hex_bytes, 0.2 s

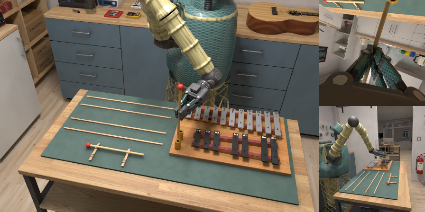R 88 771 953, -62 24 -75, 77 1 -63, 8. Base. Camera 977, 0 61 79, 100 -1 0

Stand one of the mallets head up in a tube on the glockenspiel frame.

80F9327AA7EE7CF805FFF800800800
